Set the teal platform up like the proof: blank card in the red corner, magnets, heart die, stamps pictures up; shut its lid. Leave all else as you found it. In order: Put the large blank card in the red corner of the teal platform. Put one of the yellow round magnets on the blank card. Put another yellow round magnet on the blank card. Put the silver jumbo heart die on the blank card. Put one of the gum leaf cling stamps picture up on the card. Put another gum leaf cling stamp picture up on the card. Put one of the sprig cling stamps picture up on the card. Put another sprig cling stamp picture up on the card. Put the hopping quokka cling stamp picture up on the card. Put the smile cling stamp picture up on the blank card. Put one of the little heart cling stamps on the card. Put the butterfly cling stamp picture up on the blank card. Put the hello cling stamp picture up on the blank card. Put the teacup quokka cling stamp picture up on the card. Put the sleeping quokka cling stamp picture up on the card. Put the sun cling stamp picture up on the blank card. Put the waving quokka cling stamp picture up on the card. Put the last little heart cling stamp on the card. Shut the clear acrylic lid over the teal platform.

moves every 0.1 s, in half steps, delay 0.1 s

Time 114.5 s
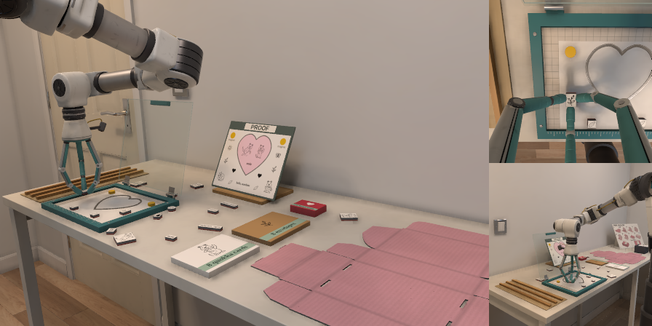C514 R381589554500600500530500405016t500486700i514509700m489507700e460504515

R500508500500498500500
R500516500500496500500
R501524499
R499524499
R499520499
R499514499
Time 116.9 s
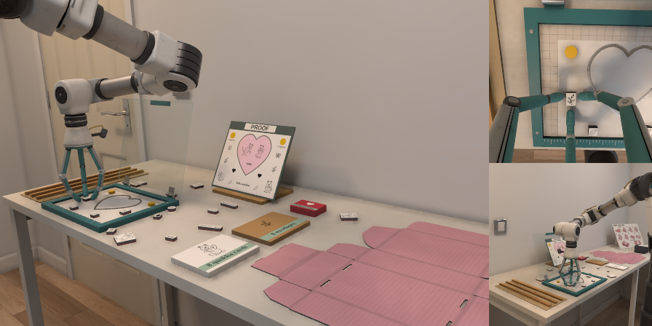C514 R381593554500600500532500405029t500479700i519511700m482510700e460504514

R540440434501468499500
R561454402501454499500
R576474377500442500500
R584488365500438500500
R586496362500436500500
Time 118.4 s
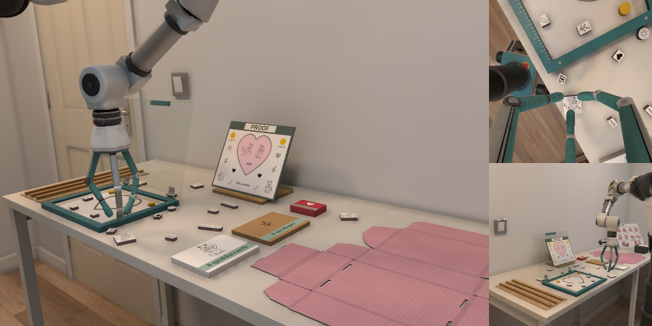C514 R425586486500600501599500489028t500479700i518510700m482510700e486452464

R504520490
hold
hold
hold
hold
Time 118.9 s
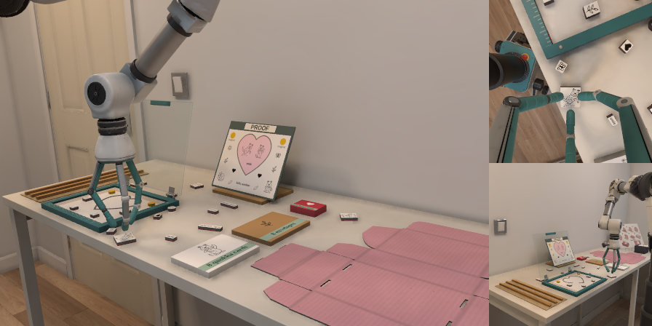C514 R427589484499600501600501493028t500479700i518510700m482510700e486453465

hold
hold
R497498500
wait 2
R497506500t500496500i504502500m496502500
R497514500500500497500t500490500i509505500m491505500
R496526499t500486500i513507500m487507500
R496532499
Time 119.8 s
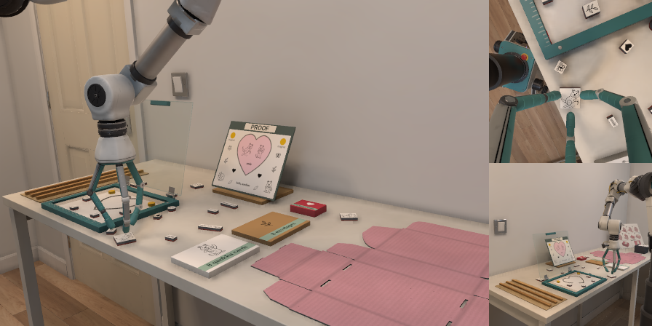C514 R427591484500600501600500493043t500472700i524514700m476514700e487454466

R496532499
R497528500
hold
R499508499
hold
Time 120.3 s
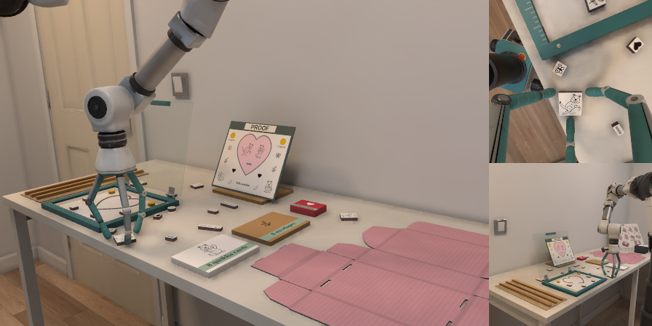C514 R426596485501600500600499493059t500464700i531518700m469518700e487460469

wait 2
Rt500504499i497498499m503498499
R496500499t500506499i495497499m505497499
Ri495498500
Rt500504500i496498500m504498500
R499500499t500504500i500501500m500501500
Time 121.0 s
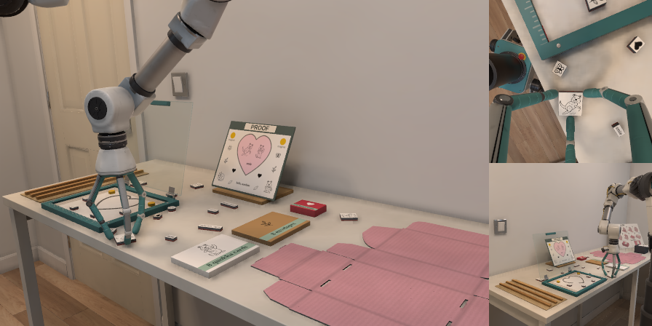C514 R426597485501600500600499493049t500470699i527516700m473516699e487461469

R499496499t500501500i497498500m502499500
R499484499t500504499i492495498m507495498
R497468503500502500500m508495498
R490444520500512500500t500506499
R480428546500524500500
R466434585500544500500
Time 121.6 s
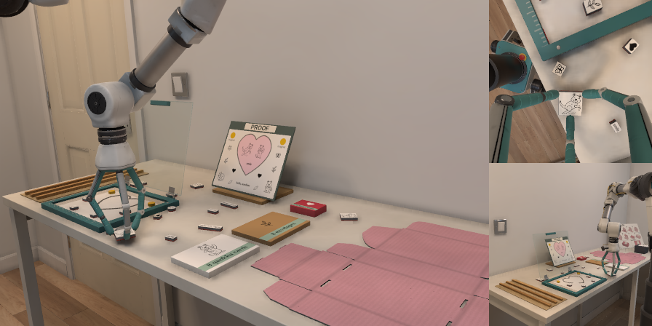C514 R426591486501600500599499489047t500471699i526515699m474515699e487456467

R454456620500560500500
R447478643500572500500
R444490654500578500500
R443496656501580501500
R442498655501580501500
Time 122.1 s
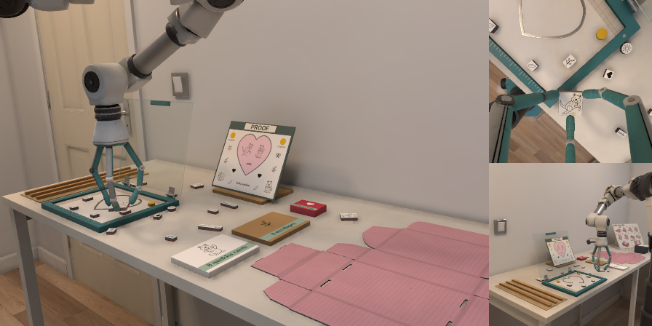C514 R417584512501600500585499447047t500471699i526515699m474515699e485470479

R442498655501578501500
R441498652501578499500
R447502640501572499500e451572590
R453510621501564499500e453558579
R469520585503544500500
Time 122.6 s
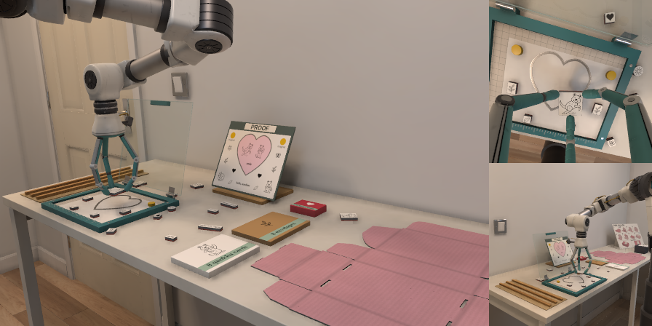C514 R406585543500600499545499411047t500471699i526515699m474515699e476488499

R481528548503526500500
R491522519
hold
hold
hold
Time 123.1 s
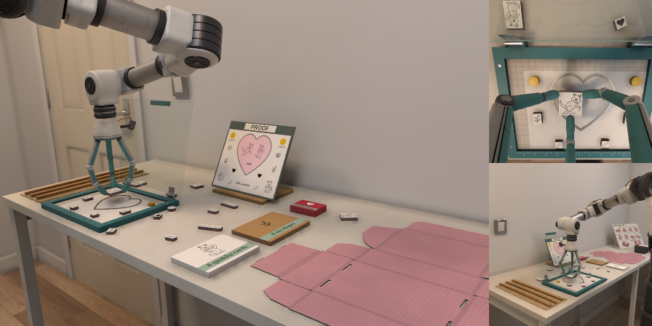C514 R403589552500600500530500405047t500471699i526515699m474515699e472492503

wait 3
R498498496
hold
hold
R500506494
R501514493
R501522493
R501524496i494495499
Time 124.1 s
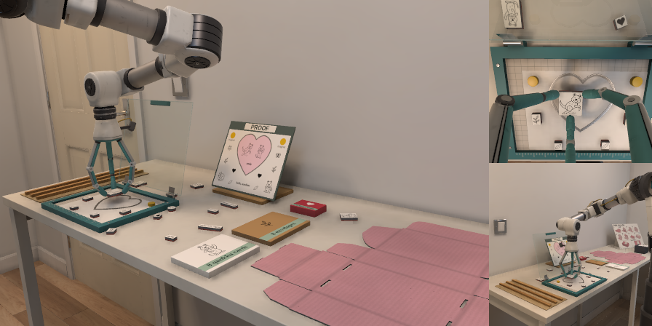C514 R403591552500600500530500405047t500471699i526515699m474515699e473492502

R500520497
R499514499
hold
hold
R497498497
